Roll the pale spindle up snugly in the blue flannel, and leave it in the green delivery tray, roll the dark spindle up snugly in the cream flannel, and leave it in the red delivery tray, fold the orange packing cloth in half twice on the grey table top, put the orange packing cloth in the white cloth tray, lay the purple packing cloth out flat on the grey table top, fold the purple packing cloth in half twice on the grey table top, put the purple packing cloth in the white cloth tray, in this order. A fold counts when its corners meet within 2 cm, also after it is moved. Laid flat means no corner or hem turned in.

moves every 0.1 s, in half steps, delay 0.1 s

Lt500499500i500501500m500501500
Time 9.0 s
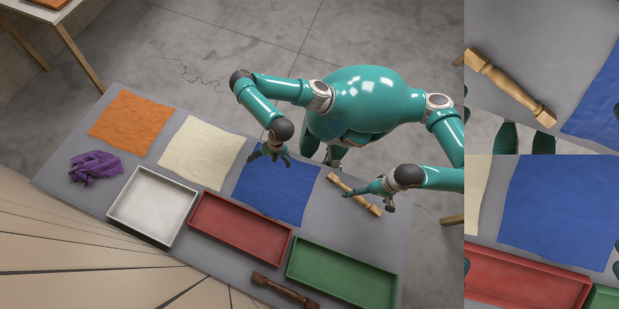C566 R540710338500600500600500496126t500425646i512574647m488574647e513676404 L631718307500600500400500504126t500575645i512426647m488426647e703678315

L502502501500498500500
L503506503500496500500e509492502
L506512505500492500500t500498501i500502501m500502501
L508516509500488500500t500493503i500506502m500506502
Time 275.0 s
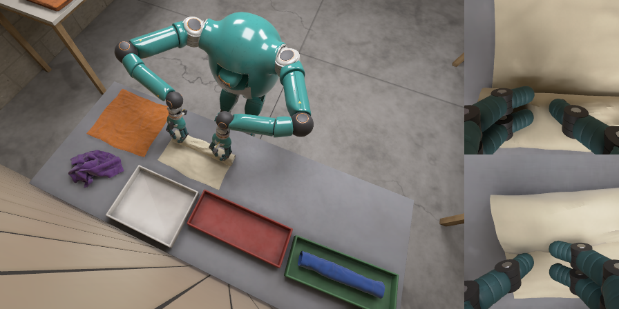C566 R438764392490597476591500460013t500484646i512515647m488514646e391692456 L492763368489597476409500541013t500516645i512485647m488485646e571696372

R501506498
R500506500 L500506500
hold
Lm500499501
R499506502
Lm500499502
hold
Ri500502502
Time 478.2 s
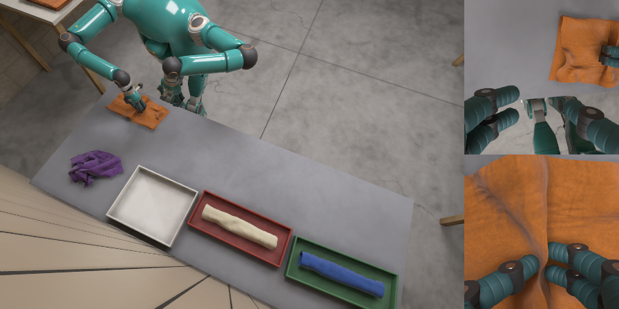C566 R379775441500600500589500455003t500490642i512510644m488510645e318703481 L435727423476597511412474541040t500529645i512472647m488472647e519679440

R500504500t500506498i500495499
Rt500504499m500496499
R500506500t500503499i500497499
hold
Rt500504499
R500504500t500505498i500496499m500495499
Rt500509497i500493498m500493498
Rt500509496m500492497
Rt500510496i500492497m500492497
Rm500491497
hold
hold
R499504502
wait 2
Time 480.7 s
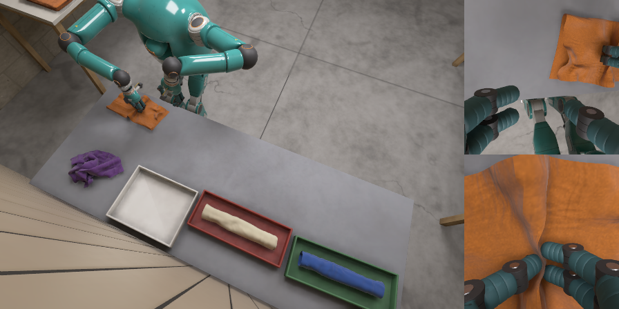C566 R379774441500600500589500454000t500492643i512507645m488508645e318703481 L435727423476597511412474541040t500529645i512472647m488472647e519679440

R500480500498500499500
R500478500
R500478500m500492497
R501478498
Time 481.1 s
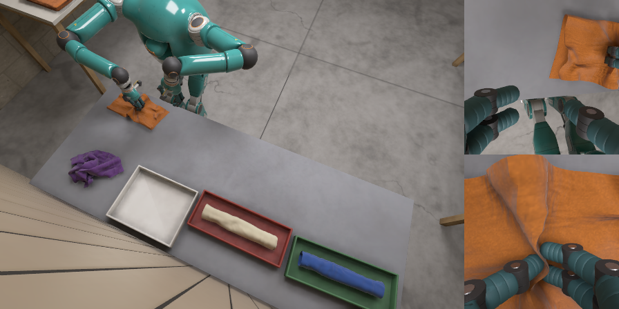C566 R379770441501600499589499454000t500493643i512507645m488506644e317701481 L435727423476597511412474541040t500529645i512472647m488472647e519679440

R503478497i500491496
R501478496
R501480496
R503482497t500510495
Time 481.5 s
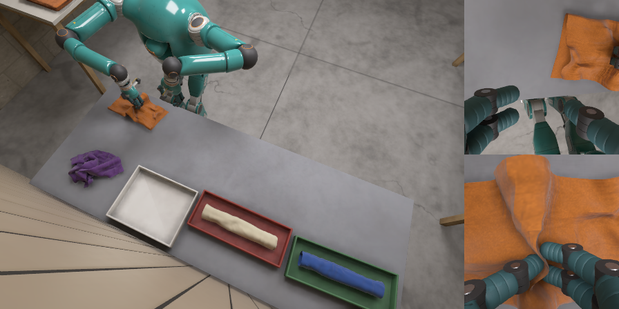C566 R379765440501600499589499454000t500493643i512507645m488506645e317699481 L435727423476597511412474541040t500529645i512472647m488472647e519679440

R503488497
R501492498
R501496498
hold
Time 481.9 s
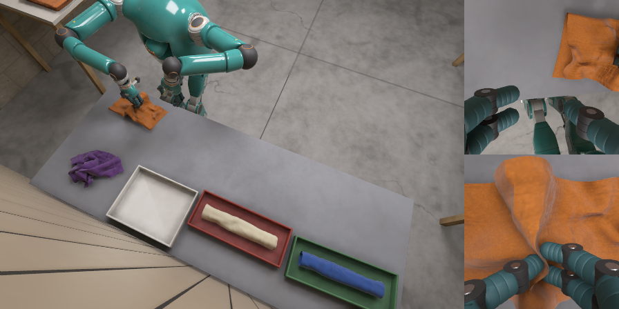C566 R380763440501600499589499454000t500493643i512507645m488506645e318698481 L435727423476597511412474541040t500529645i512472647m488472647e519679440

hold
hold
R500496500
R501490498
R503482497
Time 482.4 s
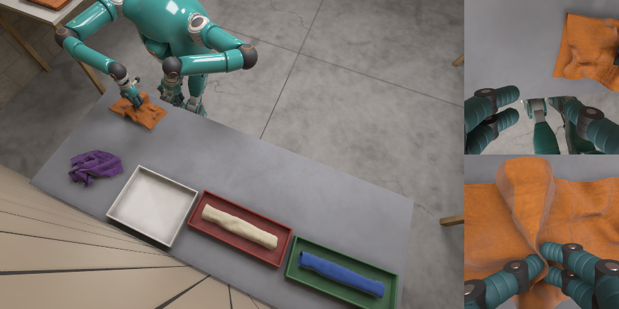C566 R380762440501600499589499454000t500493643i512507645m488506645e318697481 L435727423476597511412474541040t500529645i512472647m488472647e519679440

R503478497
R502474494
R502470494
R504468495
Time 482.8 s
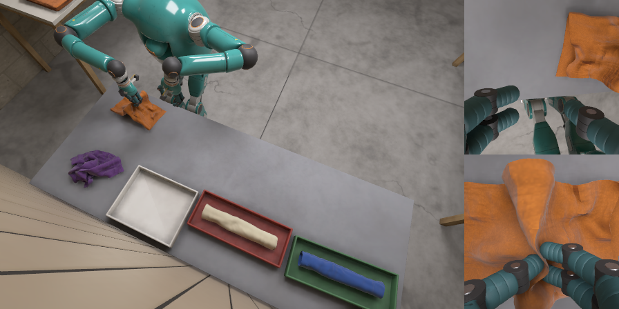C566 R380758439501600499589499454000t500493643i512507645m488506645e319695481 L435727423476597511412474541040t500529645i512472647m488472647e519679440

R502468494
R503468493
R505468494e511474496
R502468494
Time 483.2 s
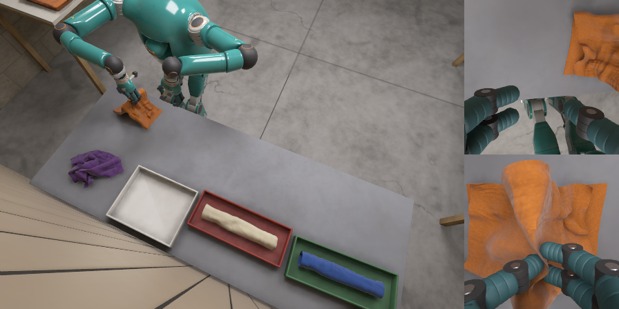C566 R381750437501600499589499454000t500493643i512507645m488506645e320692480 L435727423476597511412474541040t500529645i512472647m488472647e519679440

R502466494
R502468494
R502468494
R502468494
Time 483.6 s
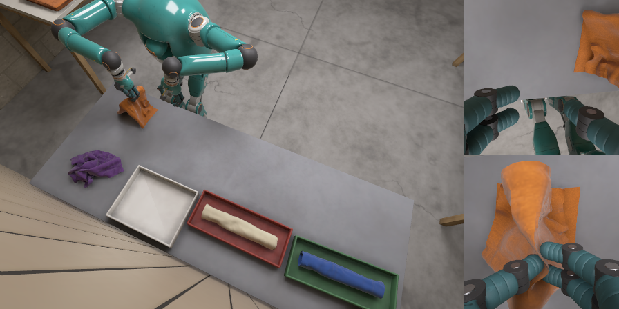C566 R382743436501600499589499454000t500493643i512507645m488506645e321687480 L435727423476597511412474541040t500529645i512472647m488472647e519679440

R502468494
R502468494
R502468494
R502468494502500501500
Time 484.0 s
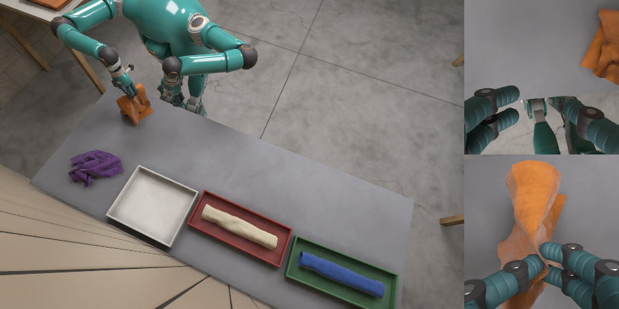C566 R382737435501600499589499454000t500493643i512507645m488506645e323684480 L435727423476597511412474541040t500529645i512472647m488472647e519679440

R503470493
R504472495
R503474497
R501480496
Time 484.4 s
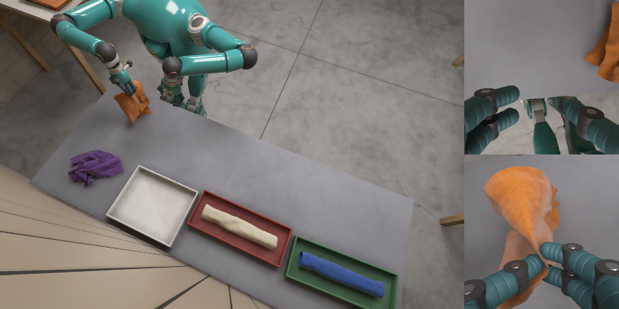C566 R383730433501600500589499454000t500493643i512507645m488506645e325681479 L435727423476597511412474541040t500529645i512472647m488472647e519679440

R500488497
hold
R500498500
hold
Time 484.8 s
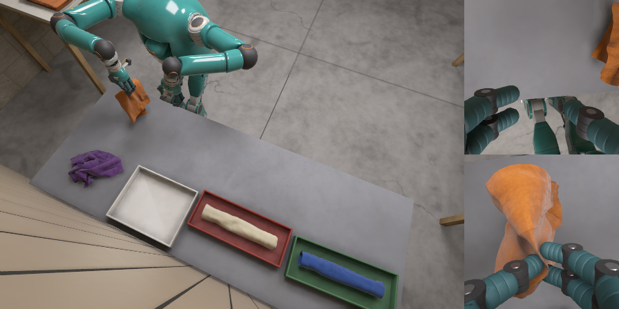C566 R383727433501600500589500454000t500493643i512507645m488506645e326679479 L435727423476597511412474541040t500529645i512472647m488472647e519679440

hold
hold
hold
hold
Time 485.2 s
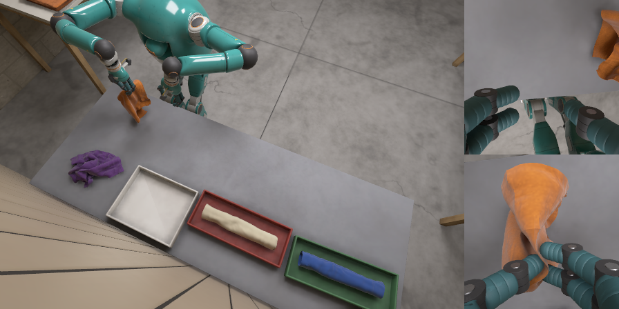C566 R383727433501600500589500454000t500493643i512507645m488506645e326679479 L435727423476597511412474541040t500529645i512472647m488472647e519679440

hold
hold
hold
hold
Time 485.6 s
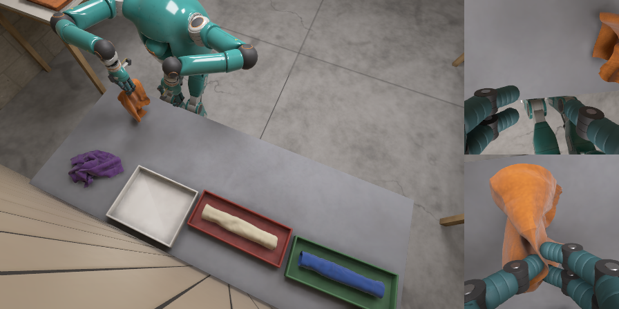C566 R383727433501600500589500454000t500493643i512507645m488506645e326679479 L435727423476597511412474541040t500529645i512472647m488472647e519679440

hold
hold
hold
hold
hold
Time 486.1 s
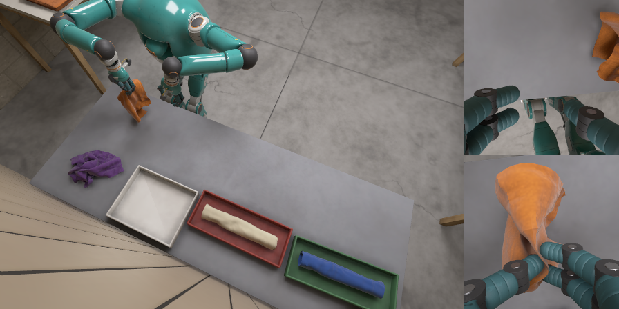C566 R383727433501600500589500454000t500493643i512507645m488506645e326679479 L435727423476597511412474541040t500529645i512472647m488472647e519679440

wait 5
L500500500501496498500t500501500i500499500m500499500
L502500501504492498500t500503500i500497500m500497500
L502502501507486498500t500503500
L503502503508480499500t500504500i500496500m500497500
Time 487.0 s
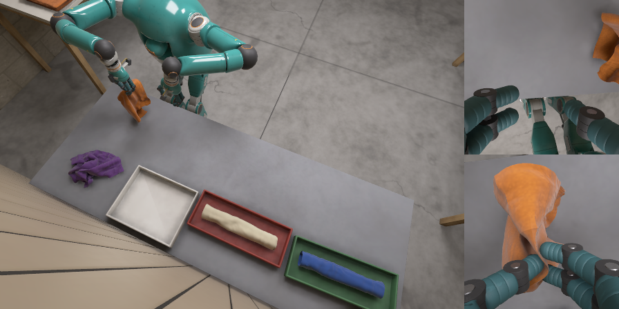C566 R383727433501600500589500454000t500493643i512507645m488506645e326679479 L435727423477597511411474538042t500530645i512471647m488471647e519679440

L502502504510478498500t500504500i500496500m500496500
L502504504513476497500t500504500i500496500
L502504504513474497500t500505500i500495500m500495500
L502504504513472497500
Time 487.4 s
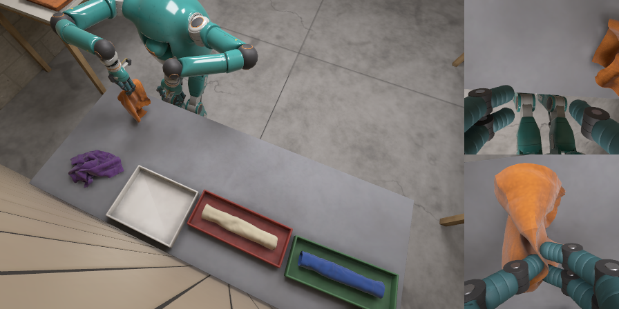C566 R383727433500600500589500454000t500493643i512507645m488506645e326679479 L435728424476596514407473524049t500534645i512468647m488468647e519680440

L502504504511474496500t500505500i500495500m500494500
L502506504513474497500m500496500
L502506504513472497500t500505500i500494500m500494500
L503506503513472497500i500496500m500496500
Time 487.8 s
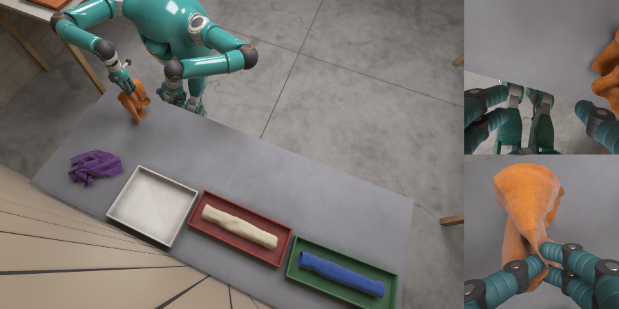C566 R383727433501600500589500454000t500493643i512507645m488506645e326679479 L436729425475595518403474499061t500539645i512462647m488462647e519680441

L505506504513474497500t500506500i500494500m500494500
L503506505513474497500t500504500i500496500m500497500
L503506505511474496500t500506500i500494500m500494500
L502508504511474496500t500504500i500496500m500496500
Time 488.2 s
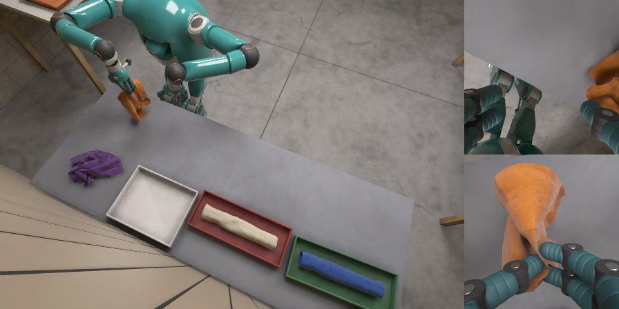C566 R383727433501600500589500454000t500493643i512507645m488506645e326679479 L436730426473594522405478477072t500545645i512456647m488456647e521680442

L502508504513474497500t500506500i500494500m500494500
L502506504513474497500t500504500i500496500
L503506505513472497500t500506500i500494500m500494500
L503508505511472499500t500503500i500497500m500497500
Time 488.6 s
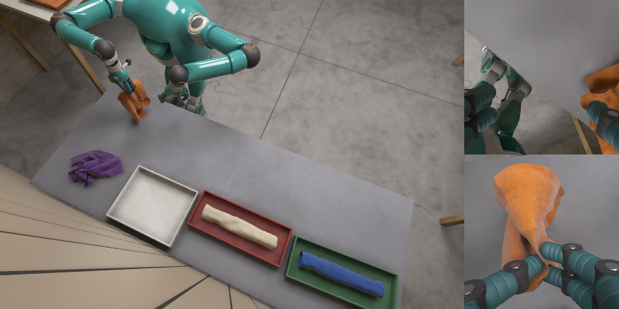C566 R383727433501600500589500454000t500493643i512507645m488506645e326679479 L437731427471592524410482460082t500550645i512451647m488451647e522680443

L502508507510472500500t500506500i500494500m500494500
L499508507510472503500t500502500i500497500m500497500
L499510507509470505500t500506500i500494500m500494500
L498510509509470505500t500503500i500497500m500497500
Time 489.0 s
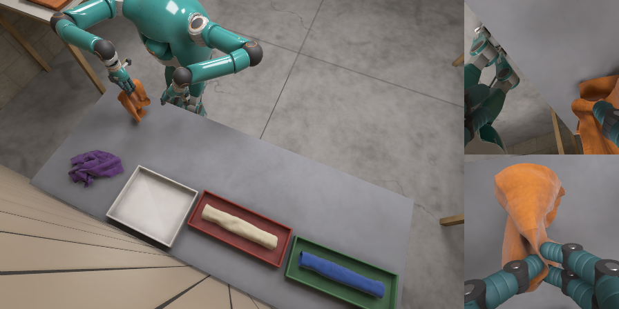C566 R383727433501600500589500454000t500493643i512507645m488506645e326679479 L437733428466591525421486441093t500556646i512446647m488446647e525680446

L497510510509470502500t500507500i500493500m500493500
L495512509509470502500t500503500i500497500m500497500
L492512509509470505500t500506500i500493500m500493500
L491512511509470505500t500503500i500497500m500497499
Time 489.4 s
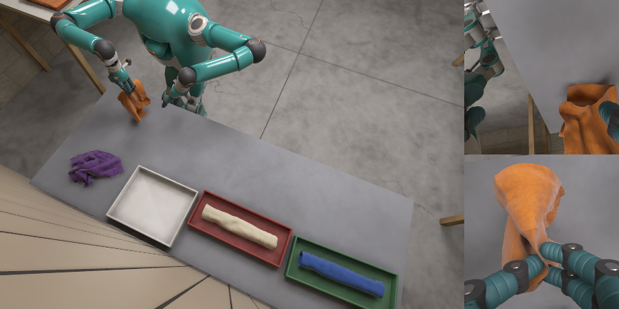C566 R383727433501600500589500454000t500493643i512507645m488506645e326679479 L436735430458588522436489424104t500561646i512440647m488440647e528680449

L493512512510470503500t500506500i500494500m500494499
L492514514510470503500t500503500i500497500m500497500
L490514512509470505500t500506500i500494500m500493500
L490512512507472503500t500502500i500498500m500497500
